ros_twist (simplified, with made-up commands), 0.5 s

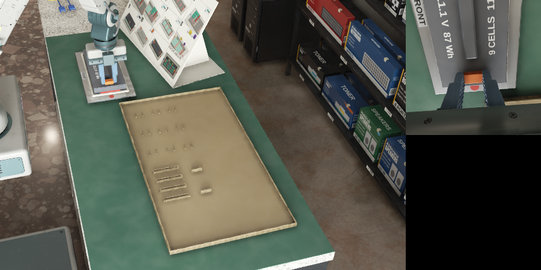R 432 177 52, 1 1 -100, 100 -1 1, 25. Base. Camera 219 -1300 1105, 25 71 -65, 95 -30 4

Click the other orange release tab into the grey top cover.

twist: {linear: {x: 0.000, y: 0.000, z: 0.002}, angular: {x: 0.00, y: 0.00, z: 0.00}}
gripper: {position: 0.042}
cmd_vel: {linear: {x: 0.000, y: 0.000}, angular: {z: 0.000}}
